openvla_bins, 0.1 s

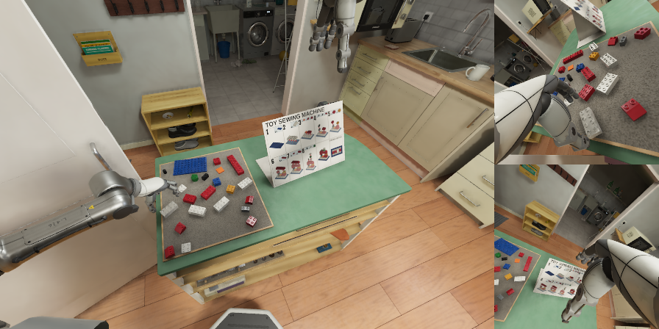R 166 -231 407, 0 67 74, -11 -74 67, 104, tips 9 -10 133, 25 112 135, 6 113 135, -11 113 131. L -319 145 760, 0 67 74, -61 59 -54, 83, tips 11 -2 133, 26 -101 136, 6 -101 135, -11 -43 72. Base. Camera 736, 0 -67 -74

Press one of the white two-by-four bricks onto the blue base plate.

128 128 128 128 128 128 255 128 128 128 128 128 128 128 128 128 128 128 128 127 131 131 128 129 129 204 128 128 128 128 128 128 128 128 128 128 128 128 128 128 128
